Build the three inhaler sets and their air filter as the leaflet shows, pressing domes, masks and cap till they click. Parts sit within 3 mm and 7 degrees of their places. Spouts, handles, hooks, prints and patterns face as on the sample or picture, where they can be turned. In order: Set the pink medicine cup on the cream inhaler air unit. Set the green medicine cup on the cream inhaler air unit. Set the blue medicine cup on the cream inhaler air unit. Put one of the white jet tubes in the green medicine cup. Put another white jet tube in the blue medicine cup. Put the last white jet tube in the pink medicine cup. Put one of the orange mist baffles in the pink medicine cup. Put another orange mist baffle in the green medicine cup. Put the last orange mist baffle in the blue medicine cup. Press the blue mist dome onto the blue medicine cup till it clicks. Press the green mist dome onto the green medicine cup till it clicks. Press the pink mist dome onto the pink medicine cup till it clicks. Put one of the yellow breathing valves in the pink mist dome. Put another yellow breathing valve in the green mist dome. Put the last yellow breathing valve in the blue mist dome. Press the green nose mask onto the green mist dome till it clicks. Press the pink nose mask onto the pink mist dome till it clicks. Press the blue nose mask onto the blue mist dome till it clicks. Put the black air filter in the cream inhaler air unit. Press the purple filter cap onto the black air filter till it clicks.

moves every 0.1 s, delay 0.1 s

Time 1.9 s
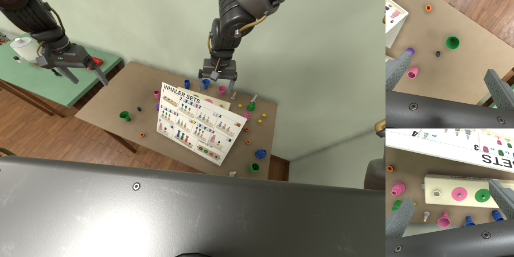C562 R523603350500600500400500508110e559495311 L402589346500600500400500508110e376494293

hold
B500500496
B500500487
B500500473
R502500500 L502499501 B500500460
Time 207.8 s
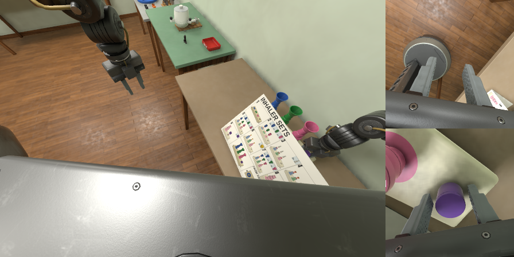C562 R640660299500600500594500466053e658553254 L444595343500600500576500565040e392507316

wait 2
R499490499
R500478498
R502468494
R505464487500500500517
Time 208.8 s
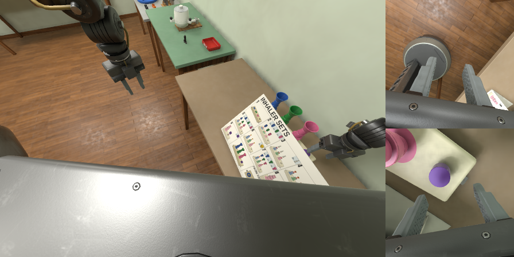C562 R643641293500600500594500466070e661549240 L444595343500600500576500565040e392507316

R502488494
hold
hold
R500500500
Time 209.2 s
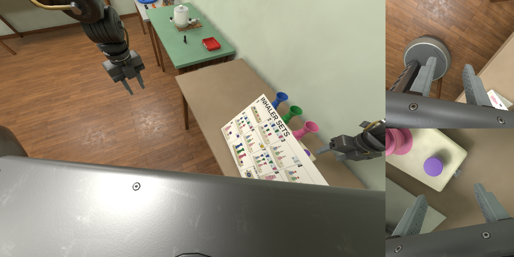C562 R644635290500600500594500466070e661549235 L444595343500600500576500565040e392507316

hold
hold
hold
R500500500
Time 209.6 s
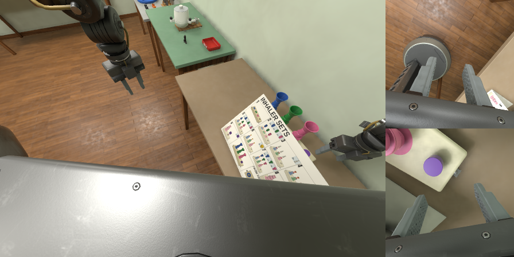C562 R644635290500600500594500466070e661549235 L444595343500600500576500565040e392507316

hold
hold
hold
hold
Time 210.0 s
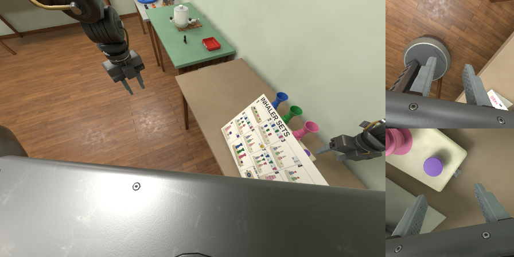C562 R644635290500600500594500466070e661549235 L444595343500600500576500565040e392507316

done
